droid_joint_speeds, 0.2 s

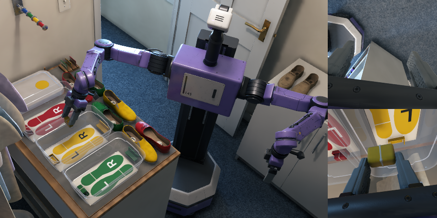R joints 125 95 68 111 -77 -101 76, 481 -524 976, 41 -24 -88, 49 87 -1, 45. L joints 155 80 38 115 -36 -120 -18, 418 379 980, 0 0 -100, 100 0 0, 94. Torso joints 672. Base. Camera 1414 84 2204, -68 -13 -72, -30 95 11

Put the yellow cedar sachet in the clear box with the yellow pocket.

[-0.27, -0.58, -0.32, -0.53, -0.29, 0.82, -0.19, 0.55, 0.01, 0.00, 0.00, 0.01, 0.00, -0.01, 0.01, 0.00, 0.000, 0.000, 0.000, 0.00]
